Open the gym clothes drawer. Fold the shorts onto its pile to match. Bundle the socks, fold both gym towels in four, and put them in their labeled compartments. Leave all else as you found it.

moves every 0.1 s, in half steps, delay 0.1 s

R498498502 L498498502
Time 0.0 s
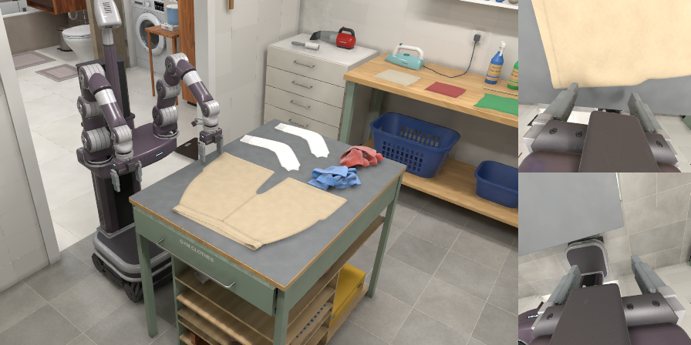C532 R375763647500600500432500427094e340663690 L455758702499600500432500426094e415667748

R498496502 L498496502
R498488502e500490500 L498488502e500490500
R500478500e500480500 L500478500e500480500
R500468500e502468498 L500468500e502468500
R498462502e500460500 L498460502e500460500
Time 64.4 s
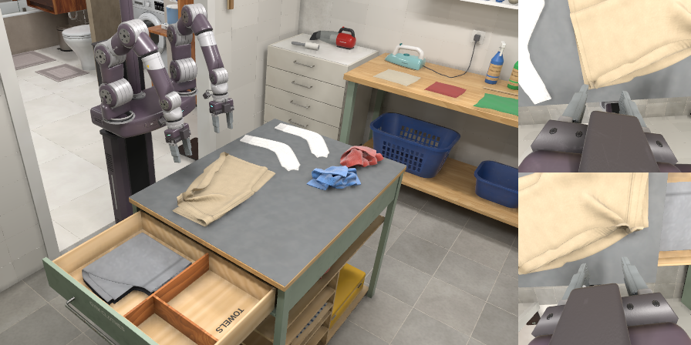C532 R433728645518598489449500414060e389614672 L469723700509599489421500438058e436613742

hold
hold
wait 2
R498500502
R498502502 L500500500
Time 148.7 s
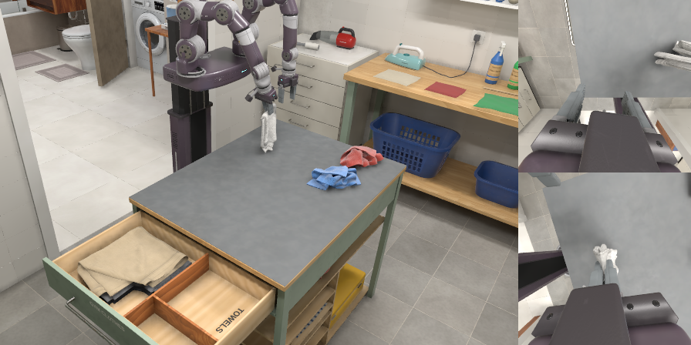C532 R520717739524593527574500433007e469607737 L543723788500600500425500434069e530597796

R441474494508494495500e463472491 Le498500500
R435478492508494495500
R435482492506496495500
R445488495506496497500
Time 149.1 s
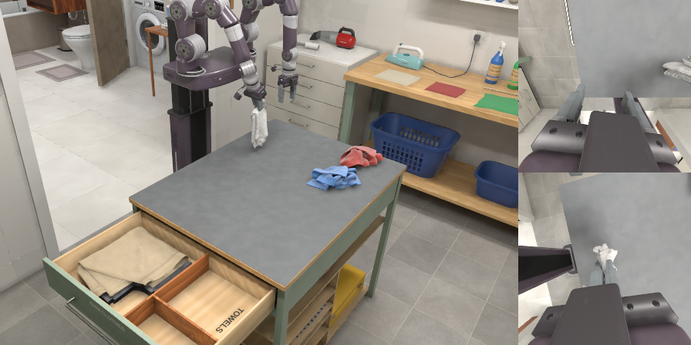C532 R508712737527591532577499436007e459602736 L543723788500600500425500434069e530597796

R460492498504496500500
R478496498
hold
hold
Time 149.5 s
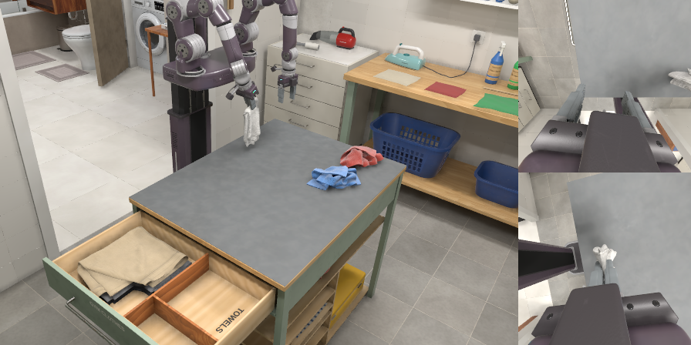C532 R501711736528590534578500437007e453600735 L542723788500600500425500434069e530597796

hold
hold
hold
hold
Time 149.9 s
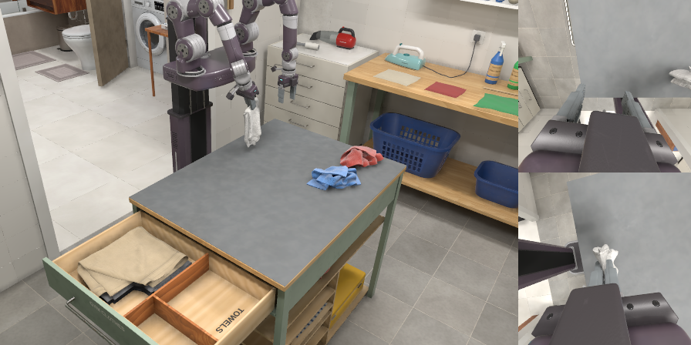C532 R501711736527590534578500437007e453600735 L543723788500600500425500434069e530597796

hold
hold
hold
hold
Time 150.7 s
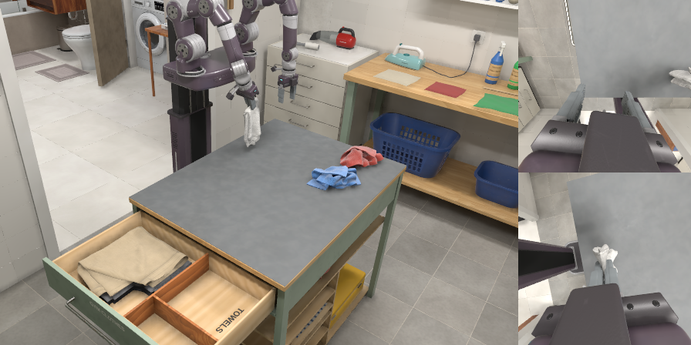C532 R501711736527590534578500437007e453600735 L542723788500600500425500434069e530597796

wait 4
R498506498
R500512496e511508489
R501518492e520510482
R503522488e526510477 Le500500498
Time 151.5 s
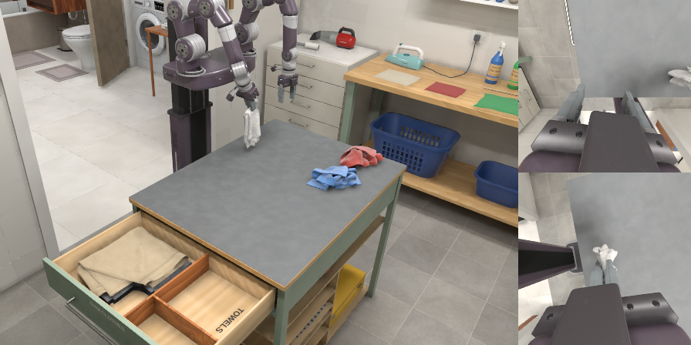C532 R501713735527590534578500438007e455601735 L542723788500600500425500434069e530597796

R505526487e526518477
R509526485e522522480
R511524485e520522482
R513524487e523520484
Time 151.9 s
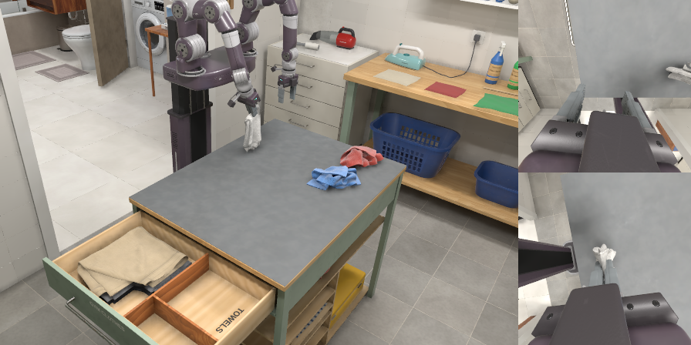C532 R503718732527590534578500438007e460604730 L543723788500600500425500434069e530597796

R515524487e523522484
R517522484e519524484 Le500500502
R516522482
R518524482
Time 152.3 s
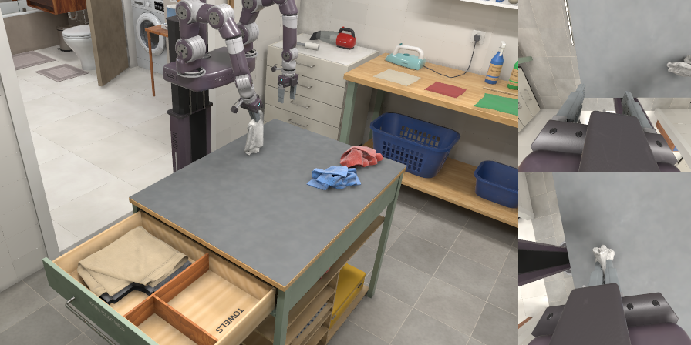C532 R507724729527590534578500438007e465609727 L543723788500600500425500434069e530597797

R518526482
R518526480498502500500
R520526480496504502500
R520528480494504503500
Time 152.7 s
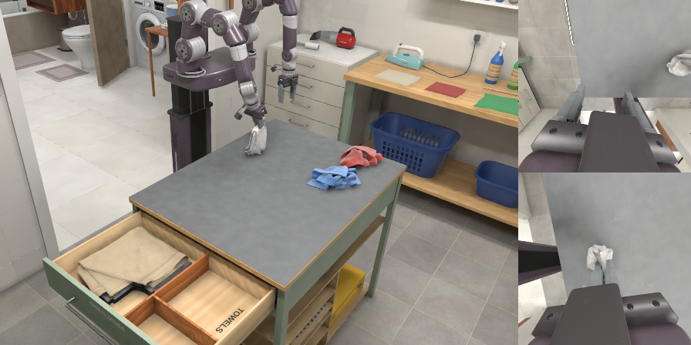C532 R511730724527590534578501437007e469615723 L543723788500600500425500434069e530597797

R522530478494504503500
R522530476494504503500
R522530478494506503500
R524530478494506503500
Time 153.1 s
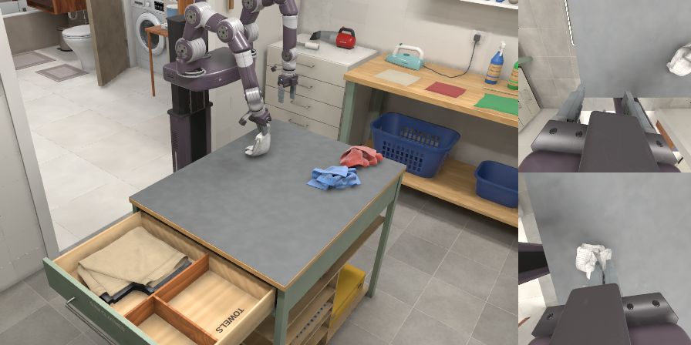C532 R516736720525592530576500435007e474621720 L543723788500600500425500434069e530597797

R524532476494504505500
R524530476494504505500
R524530478494506503500
R524528478494506503500
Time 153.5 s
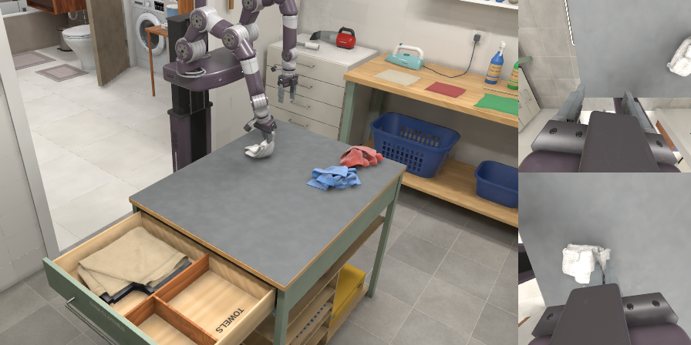C532 R521743715523594526573501432007e479627718 L543723788500600500425500434069e530597797

R524526476494506505500
R522524476494506505500
R520524478493510507500
R520522478491514509500
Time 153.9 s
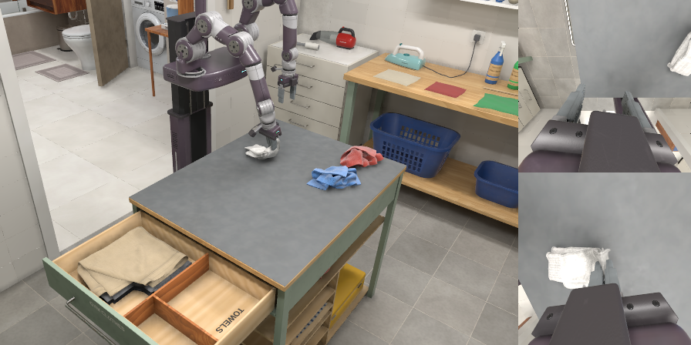C532 R526750710521595522570501429007e484633716 L543723788500600500425500434069e530597797

R520520478491516509500
R520520476491516509500
R520520478491514511500
R520520478491514511500
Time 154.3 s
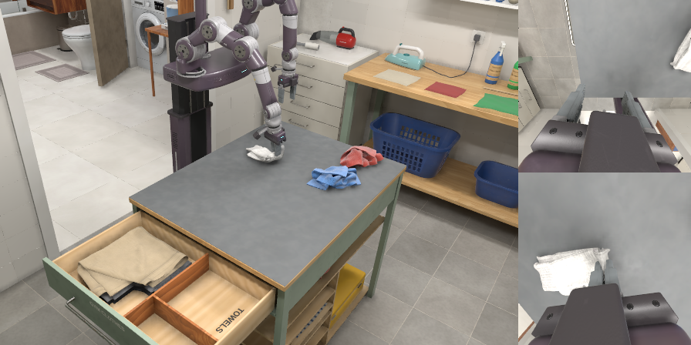C532 R531754705515598514562501421007e490637715 L543723788500600500425500434069e530597797

R518518478491516511500
R516516478491516509500
R518516478491516509500
R518516478491514509500
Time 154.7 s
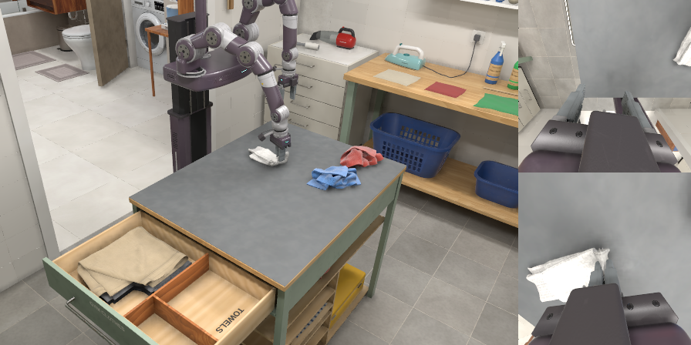C532 R535759700509599507553501415007e495643715 L543723788500600500425500434069e530597797

R512512483493512509500
R507506489495508507500
R504502496496504502500
R500500498498502500500
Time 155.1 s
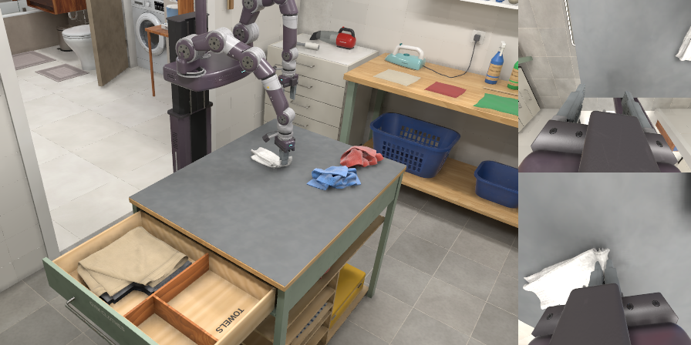C532 R537761697503600502547500412007e498648716 L543723788500600500425500434069e530597797

R498498500
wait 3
R500498498500500500505
R502498496500500500525
R503498494
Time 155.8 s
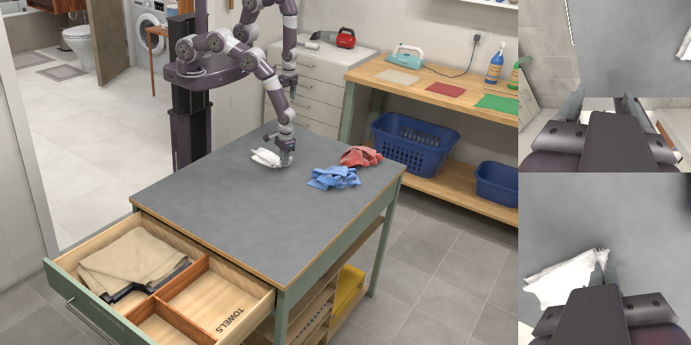C532 R538761697503600502546500411007e498649716 L543723788500600500425500434069e530597797

R501498494500500500540
R500496496
R500492498500496498540
R498476500500492498500
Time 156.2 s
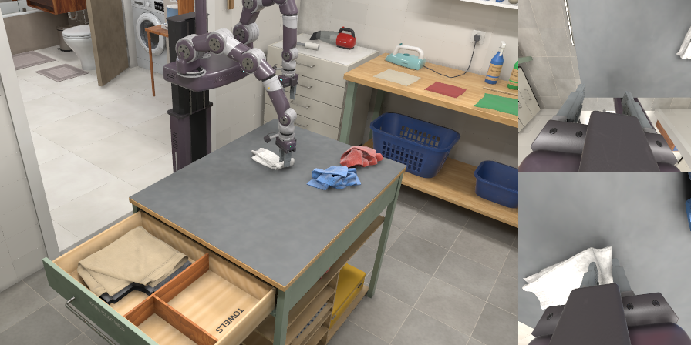C532 R538761695503600502546500411043e498649715 L543723788500600500425500434069e530597797

R496460502500490500506
R496450502500490500500
R496448504500490500507
R493452507500488502500
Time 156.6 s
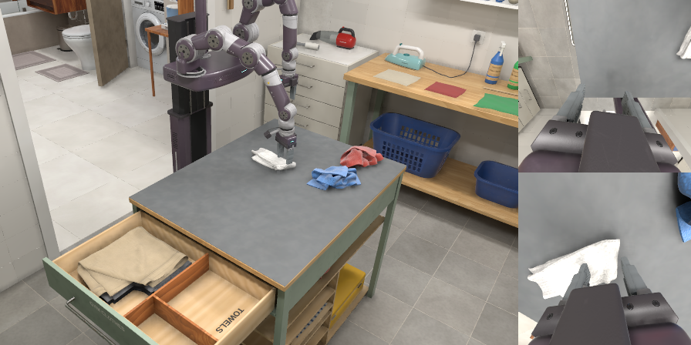C532 R538754696503600502552500415058e497643715 L543723788500600500425500434069e530597797

R487460511498486502507
R478466520498484502500
R471468529498484502507
R465474535498482504500
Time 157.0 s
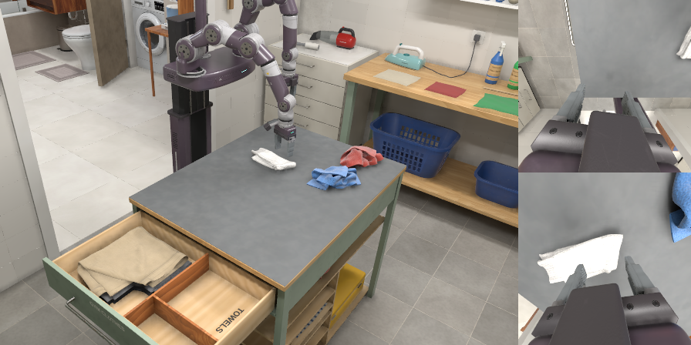C532 R536746698502600501560499420072e496633717 L543723788500600500425500434069e530597797

R463480534498482504504
R465492531500484502500
R469502529500484502504
R470512527500484502500
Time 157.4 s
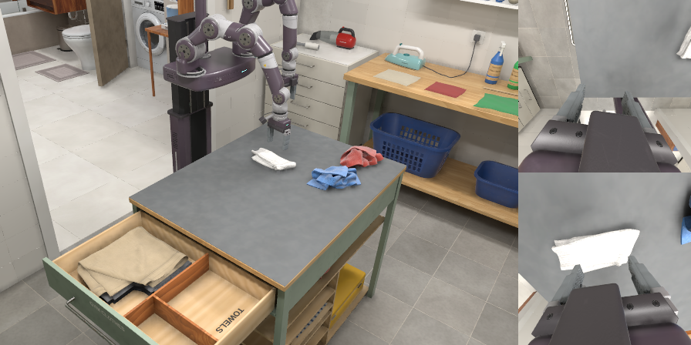C532 R529742705501600500570499428083e494626721 L542723788500600500425500434069e530597797

R472518527500484500500
R478518520500488500500
R483516516500492500500
hold
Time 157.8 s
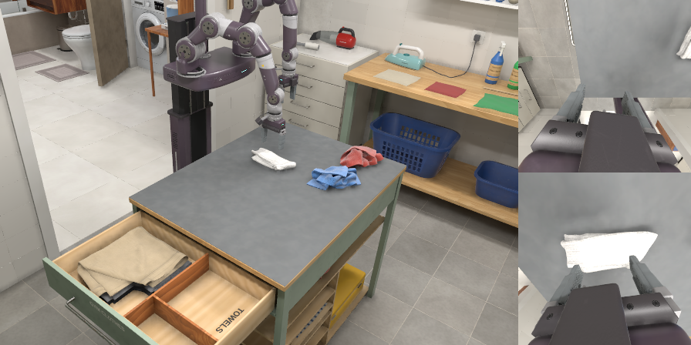C532 R524745710500600500577500436087e493626723 L543723788500600500425500434069e530597797

R496502502500498500503
hold
hold
hold
hold
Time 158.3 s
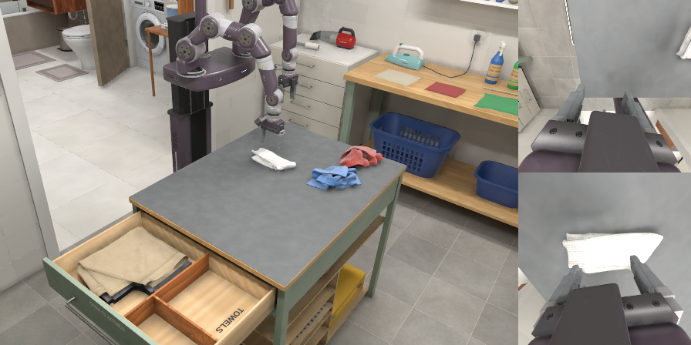C532 R523747711500600500578500438090e494627724 L543723788500600500425500434069e530597797

R500510500500502500500
R500524500500504500500
R502536498500506500500
R504542498500506498500
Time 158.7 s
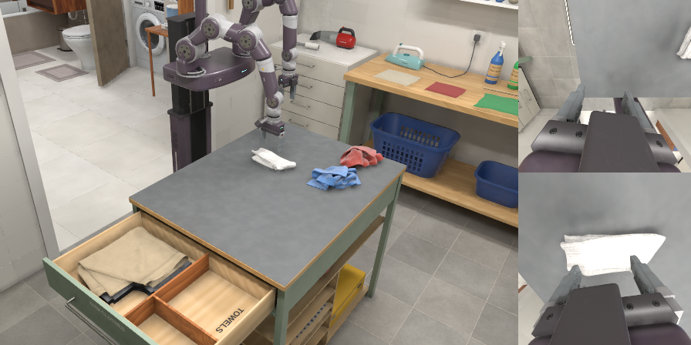C532 R523750711500600500577500436090e494629723 L543723788500600500425500434069e530597797

R502540498500506498500
R502534498500506500500
R500528500500506500500
R498524500
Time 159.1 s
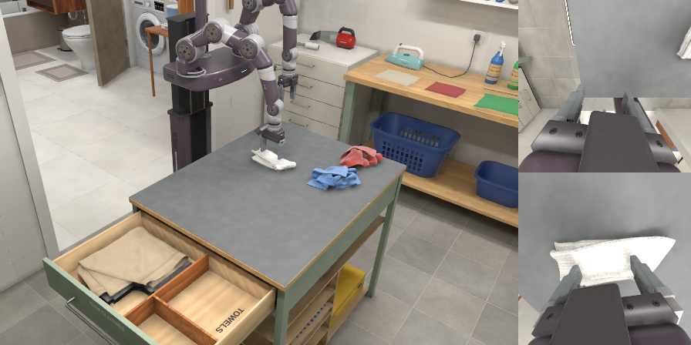C532 R524758710499600500574500433090e496637722 L543723788500600500425500434069e530597797

R498518500
R500516500
R498514500
R498510500
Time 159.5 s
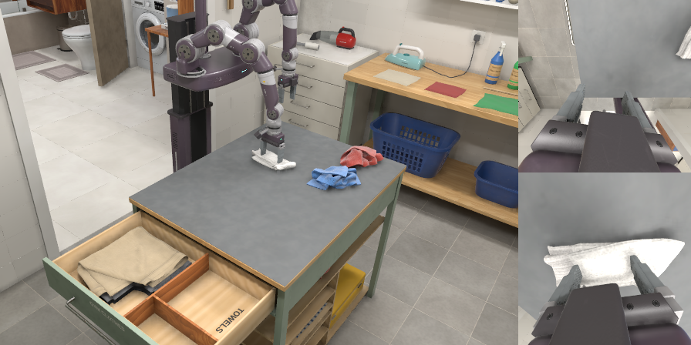C532 R524763710500600500574500432090e497642722 L543723788500600500425500434069e530597797

R498508500
hold
hold
R498506500500500498492
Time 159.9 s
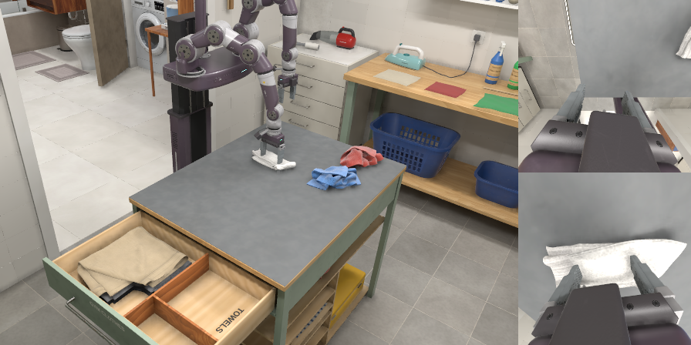C532 R524763710499600500574500432090e497643722 L542723788500600500425500434069e530597797

hold
hold
hold
R498506500500500500490
R498506500500500500490
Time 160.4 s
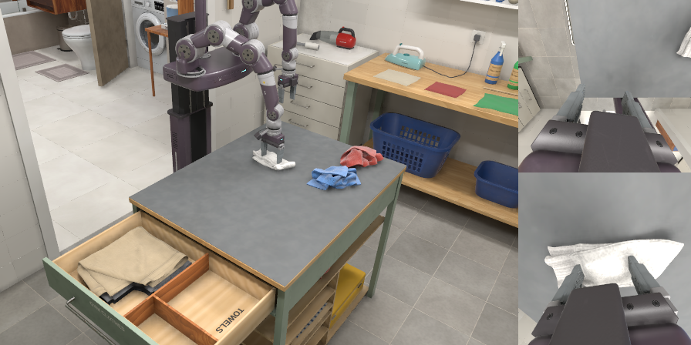C532 R525763710500600500574500432083e497643722 L543723788500600500425500434069e530597797

R496506500500500498492
hold
R496506502498500498490
R496506502498500500490
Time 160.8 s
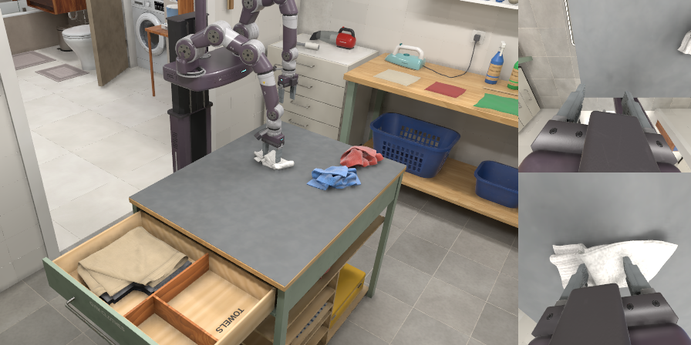C532 R525763710500600500573500432065e497643722 L543723788500600500425500434069e530597797

R496506500500500500492
hold
R498506500500500498490
hold
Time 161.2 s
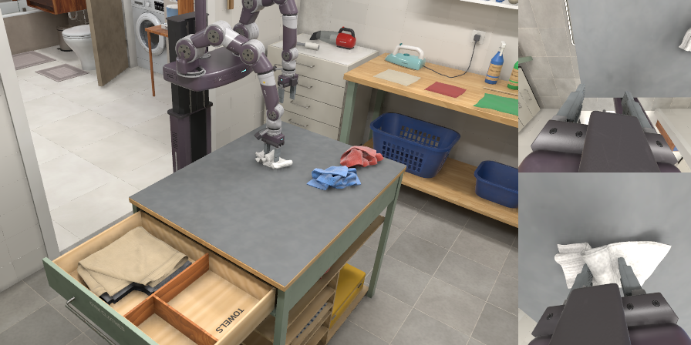C532 R525763710500600500573500432048e497643722 L543723788500600500425500434069e530597797

R496506500500500500491
hold
R496506500500500500490
R496506502500500498490
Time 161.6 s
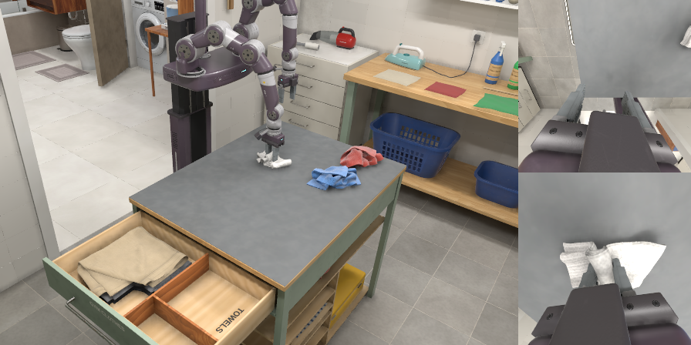C532 R525763710499600500573501432030e497643722 L542723788500600500425500434069e530597797

R496506502500500498491
hold
hold
hold
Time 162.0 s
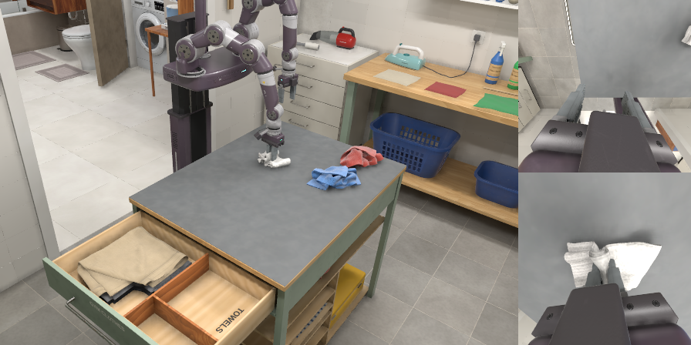C532 R525763710500600500573500432015e497642722 L542723788500600500425500434069e530597797

R496506500500498500492
R496506500500498500492
R496506500500500500494
R496506500500500500494
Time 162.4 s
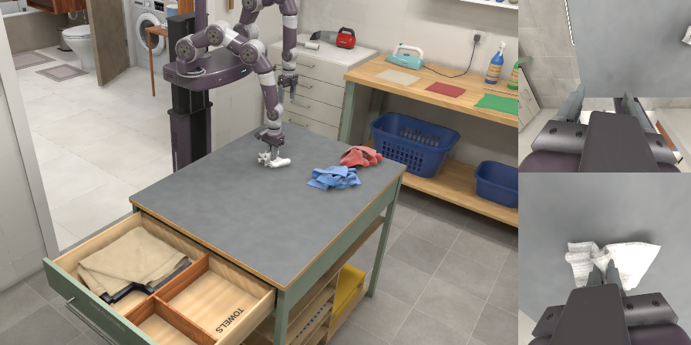C532 R525763710500600500574500432011e497642722 L543723788500600500425500434069e530597797

R496506500500500500494
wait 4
R496502502
R496496502
R496488500
R496478500
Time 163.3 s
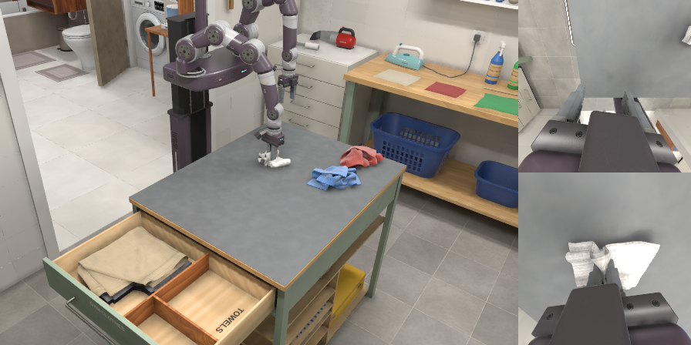C532 R525762710500600500573500432011e497642722 L543723788500600500425500434069e530597797

R496470500
R496466502
R498462502
R498460500
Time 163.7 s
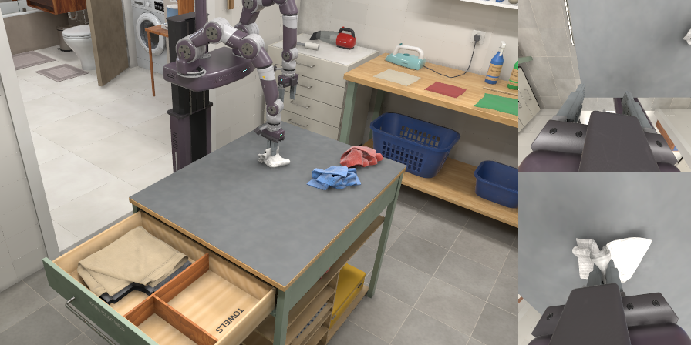C532 R524756710500600500573500432011e496637722 L543723788500600500425500434069e530597797

R498460500500498500500
R498458500
R498452500500496500500
R498448500500496500500
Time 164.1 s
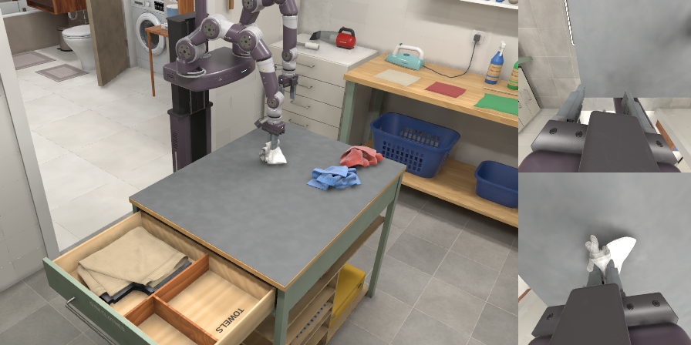C532 R524748710500600500574500433011e494629723 L543723788500600500425500434069e530597797

R498444500500496500500
R500440500500494502500
R500436500500494502500
R498434498500494500500
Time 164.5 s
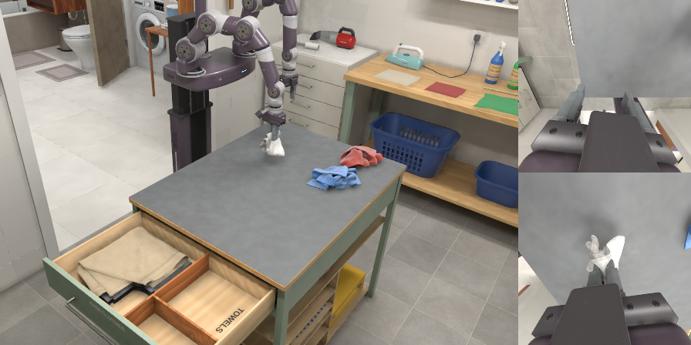C532 R525736710500600500576500436011e491620724 L543723788500600500425500434069e530597797

R498446498
R498462500
R498480500500498502500
hold
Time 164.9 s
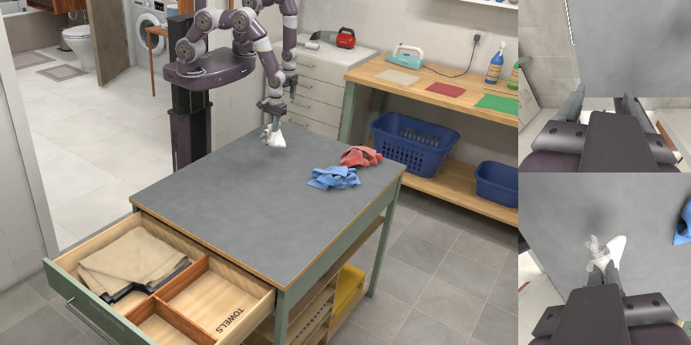C532 R524726710500600500578499437011e487611726 L542723788500600500425500434069e530597797

R500498500
hold
hold
hold
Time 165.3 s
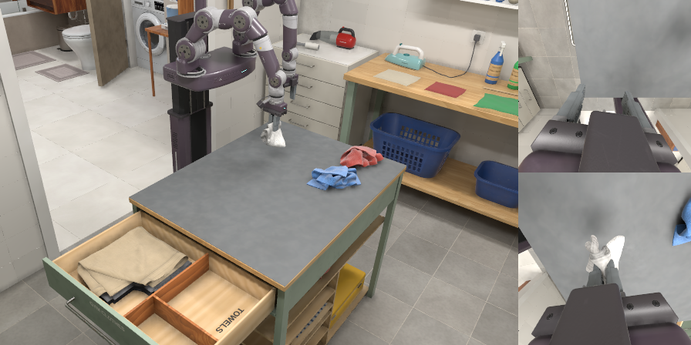C532 R525725710500600500578500437011e487611726 L543723788500600500425500434069e530597797

hold
hold
hold
hold
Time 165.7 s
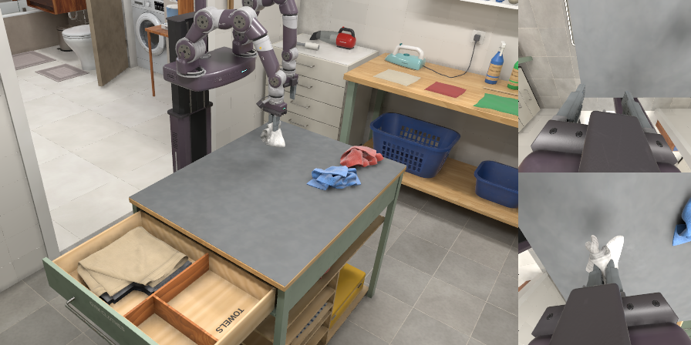C532 R525725710500600500578500437011e487611726 L543723788500600500425500434069e530597797

hold
hold
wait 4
R484498483500504498500
R469498467498508498500
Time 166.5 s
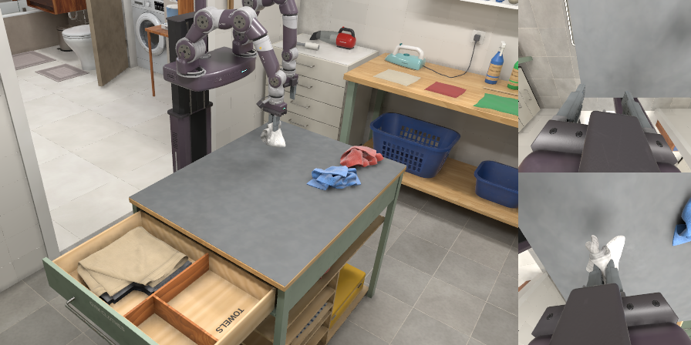C532 R525725710500600500578500437011e487611726 L543723788500600500425500434069e530597797

R453498448498514498500
R440498435496518498500
R437498430494520497500
R437498430494520497500
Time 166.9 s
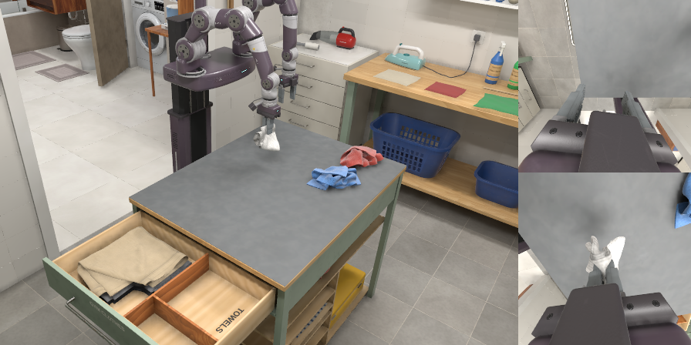C532 R516725700501600498572498430011e482609720 L543723788500600500425500434069e530597797

R437498434496520496500
R437498434494520499500
R437498434494522499500
R438498436494522497500
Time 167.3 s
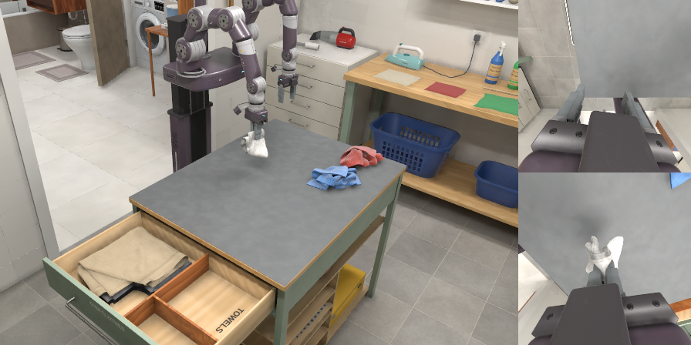C532 R503725685504600495561494421011e475608712 L542723788500600500425500434069e530597797

R440498437494522497500
R440498439494522497500
R440498439494522499500
R440498441496520498500
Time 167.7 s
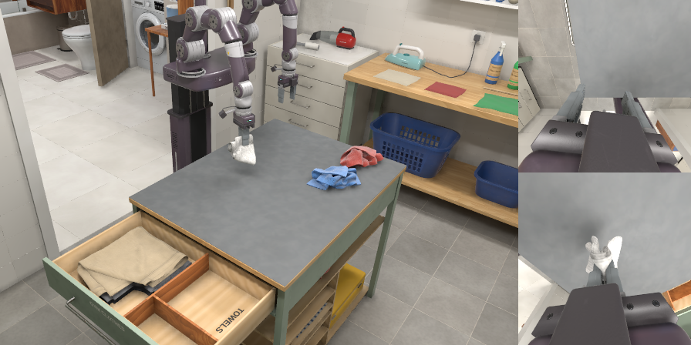C532 R491725672505599491548489413011e466607704 L542723788500600500425500434069e530597797

R442498443496520498500
R442498443494518499500
R440498443492516499500
R436500442494514499500
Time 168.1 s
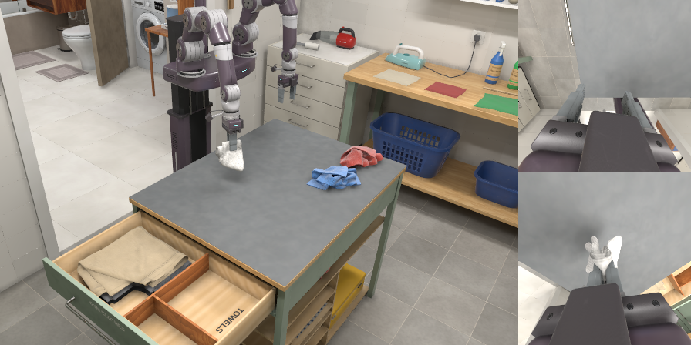C532 R479725659505599487536486408011e459608698 L542723788500600500425500434069e530597797

R434500442494514499500
R432500440494514501500
R430502440492514501500
R428502441492512501500
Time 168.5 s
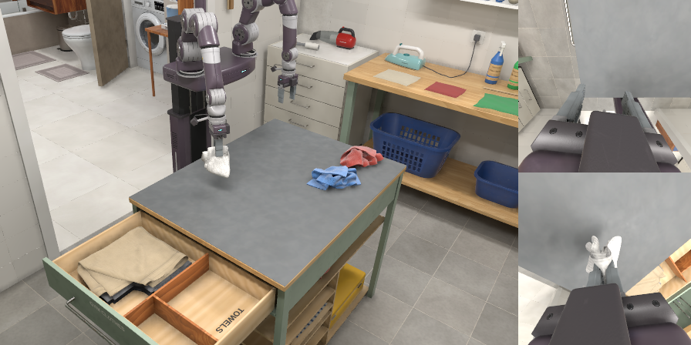C532 R465726647505598483527483405011e451610692 L542723788500600500425500434069e530597797

R428504442494512499500
R428504442494514499500
R428504444494514501500
R429504446492514501500
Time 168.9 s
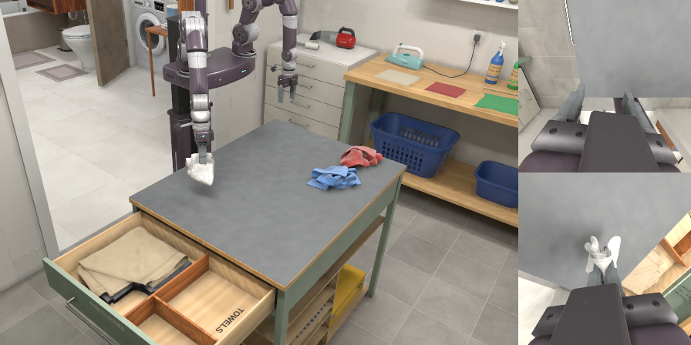C532 R450727634504598479519479404011e441614687 L542723788500600500425500434069e530597797

R431506450492514501500
R433506452492514501500
R438506456494512501500
R440508457494512499500
